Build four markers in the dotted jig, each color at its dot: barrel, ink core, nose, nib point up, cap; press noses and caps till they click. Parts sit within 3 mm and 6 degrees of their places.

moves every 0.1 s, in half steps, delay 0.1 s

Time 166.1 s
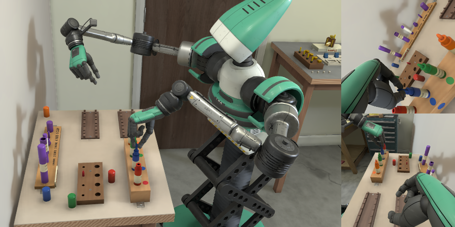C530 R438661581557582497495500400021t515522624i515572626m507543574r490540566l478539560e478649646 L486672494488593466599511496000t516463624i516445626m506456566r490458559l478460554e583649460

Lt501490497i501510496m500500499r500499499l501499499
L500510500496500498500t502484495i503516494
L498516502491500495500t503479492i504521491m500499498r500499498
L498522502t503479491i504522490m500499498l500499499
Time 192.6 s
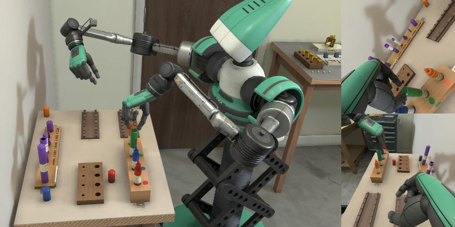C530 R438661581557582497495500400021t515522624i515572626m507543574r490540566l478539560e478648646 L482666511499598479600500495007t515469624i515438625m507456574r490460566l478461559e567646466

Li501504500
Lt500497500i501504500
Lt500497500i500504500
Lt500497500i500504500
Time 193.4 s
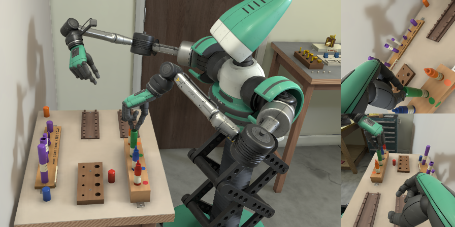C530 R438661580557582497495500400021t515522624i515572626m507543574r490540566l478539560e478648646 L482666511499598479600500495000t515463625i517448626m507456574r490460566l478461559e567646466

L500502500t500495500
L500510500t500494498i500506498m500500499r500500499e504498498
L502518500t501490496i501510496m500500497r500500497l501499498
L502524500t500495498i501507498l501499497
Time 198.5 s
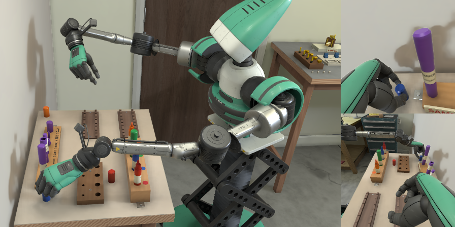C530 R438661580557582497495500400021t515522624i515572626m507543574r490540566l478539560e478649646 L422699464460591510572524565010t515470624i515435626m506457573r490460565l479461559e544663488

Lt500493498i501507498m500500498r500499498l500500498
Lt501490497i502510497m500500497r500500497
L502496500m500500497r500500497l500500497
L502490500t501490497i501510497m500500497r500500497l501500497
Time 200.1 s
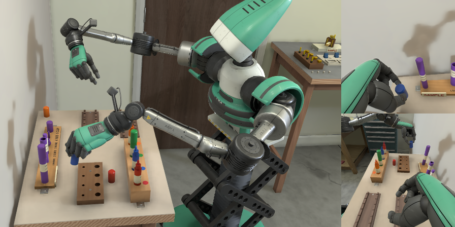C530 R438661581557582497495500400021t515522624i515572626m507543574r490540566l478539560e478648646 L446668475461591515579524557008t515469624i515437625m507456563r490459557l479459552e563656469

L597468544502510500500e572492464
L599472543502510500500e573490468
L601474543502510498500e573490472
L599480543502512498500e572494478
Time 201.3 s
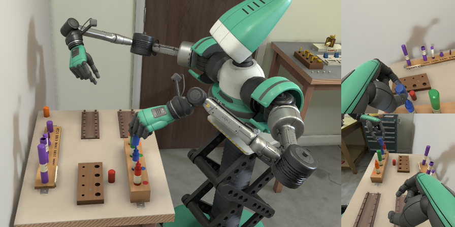C530 R438661580557582497495500400021t515522624i515572626m507543574r490540566l478539560e478649646 L486662493464591520586524545009t515469624i515437625m507455562r490458556l478459551e596654458

hold
L500500500
L502500500502500498500
L500506500505500489500
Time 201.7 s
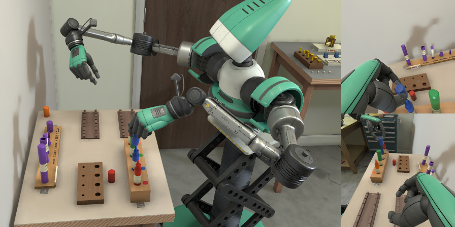C530 R438661580557582497495500400021t515522624i515572626m507543574r490540566l478539560e478649646 L486662493465591520586523545009t515469624i515437625m507455562r490458556l478459551e596654458

L500512502508500483500
L498516502506500485500
L500516500
L502518500
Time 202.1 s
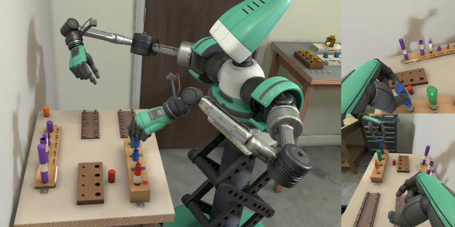C530 R438661580557582497495500400021t515522624i515572626m507543574r490540566l478539560e478649646 L486664494473593524588514546009t515469624i515437625m507455562r490458556l478459551e593654458

L502518500
L500514500
L500510500
L500510500
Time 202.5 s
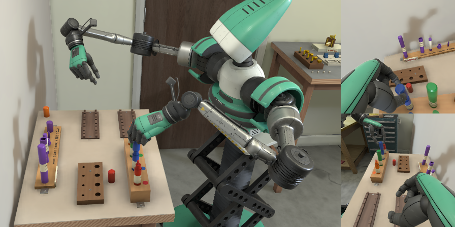C530 R438661580557582497495500400021t515522624i515572626m507543574r490540566l478539560e478649646 L486668493473593524588514546009t515469624i515437625m507455562r490458556l478459551e594656458

L500510500
L500506500
hold
hold
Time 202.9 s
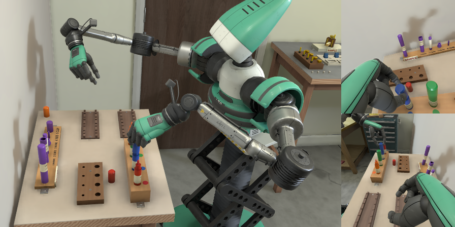C530 R438661580557582497495500400021t515522624i515572626m507543574r490540566l478539560e478649646 L486669493473593524588514546009t515469624i515437625m507455562r490458556l478459551e594656458

L498508498504500496500
L498514498507500489500t501492498i501507499r500499500
L498512498t500497499i500502499
L500502500t500501500i500499500r500501500
L500494500t500502500r500501500
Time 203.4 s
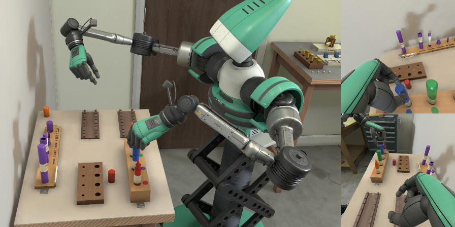C530 R438661580557582497495500400021t515522624i515572626m507543574r490540566l478539560e478649646 L486671493477594527588508546009t515469624i515436625m507455562r490457556l478459551e593657458

L500492500498500498500t500502500i500499500
L498488500489500491500t500502500i500498500
L496488502480498484500t500502500
L494486505476498481500t500503500m500501503r500501502l500501501
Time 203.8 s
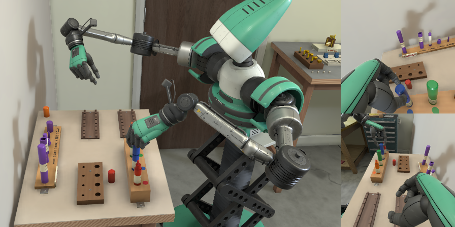C530 R438661580557582497495500400021t515522624i515572626m507543574r490540566l478539560e478649646 L486670493479595524588507546013t515472624i515434625m507455562r490458556l478459551e591656458

L496486504474498479500i500499500m500501506r500501506l501503503
L496484504474500479500i500499500l501502505e447466516
L496486504476500481500
L498490502485500488500i500499500m500502504r500500502l500500502
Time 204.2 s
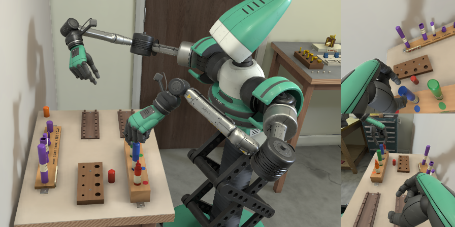C530 R438661581557582497495500400021t515522624i515572626m507543574r490540566l478539560e478648646 L485667493495600505589502546016t515475624i515432625m507456568r490459561l479461555e578649461

Lm500502504r500500502l500499503
L502500498498500498500
Lt500498500i500502500m499499504r500500503l500500503
Lt500496500i500504500
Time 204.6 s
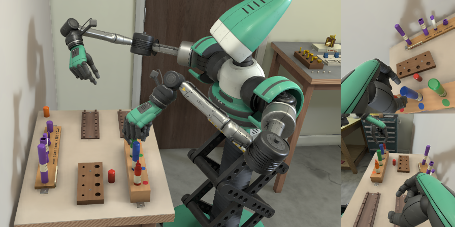C530 R438661581557582497495500400021t515522624i515572626m507543574r490540566l478539560e478649646 L486667493499600500589500546015t515475624i515431625m507458572r490459564l479460558e576648462

L500498502
Lt500496500i500504500
Lt500497500i500504500
Lt500497500i500504500
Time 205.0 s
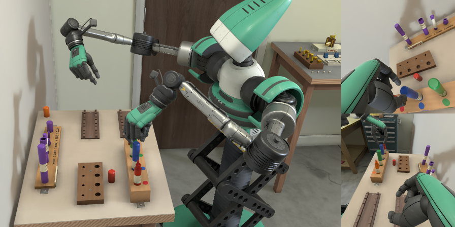C530 R438661581557582497495500400021t515522624i515572626m507543574r490540566l478539560e478648646 L486667493500600500589500546009t515470624i515435625m506457574r491459566l478461559e576648462

Lt500497500i500504500
Lt500497500i500504500
Lt500497500i500504500
Lt500497500i501505500
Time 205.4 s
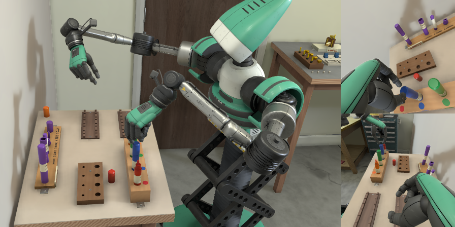C530 R438661581557582497495500400021t515522624i515572626m507543574r490540566l478539560e478648646 L486667493500600500589500546003t515467624i516440625m506457575r491459566l478461559e576648462

Lt500496500i501505500
Li501505500
Lt500496500i500505500
Lt500496500i500505500
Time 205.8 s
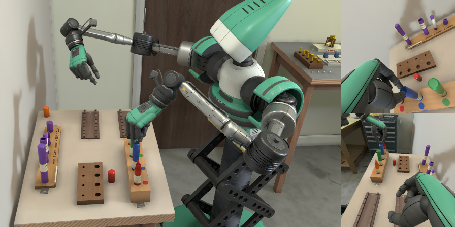C530 R438661580557582497495500400021t515522624i515572626m507543574r490540566l478539560e478648646 L486667493500600500589500546000t515463624i517445626m506457575r491459566l478461559e576648462

L500500500t500496500
L500510500t500496500
L500520500t500497499i501504499m500500499
L500526500t500495498i501506498m500500497r500500498l500500498
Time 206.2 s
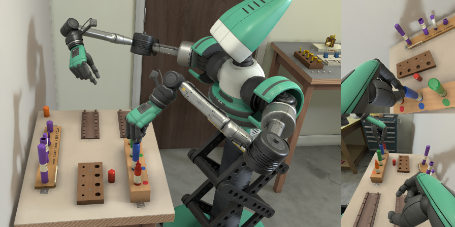C530 R438661581557582497495500400021t515522624i515572626m507543574r490540566l478539560e478648646 L485667493499600500589500546000t515461625i517449626m506457575r491459566l478461559e576648462

L502534500t501491497i502510497r500500497
L500536498t501491497m501500497l501500497
Lm501500497r499500497
Lm500500497l501499498
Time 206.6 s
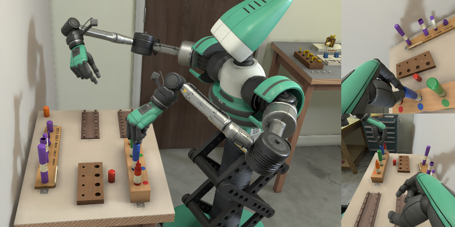C530 R439661581556582497495500400021t515522624i515572626m507543574r490540566l478539560e478648646 L486668493497600500589502546000t515461625i517447626m506457572r491459563l479461557e577649462

hold
Lm500499498r500499498l500499499
hold
hold
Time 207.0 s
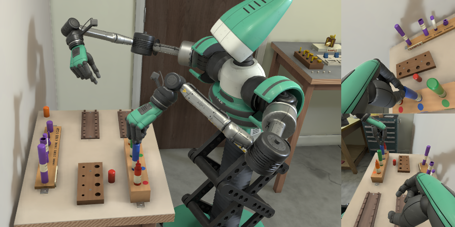C530 R439661581557582497495500400021t515522624i515572626m507543574r490540566l478539560e478649646 L485668493498600500589502546000t515461624i517447626m506456568r490459561l479460555e577649462

L500516496
L500500496
L500486498
L500472500i501509497l500500499
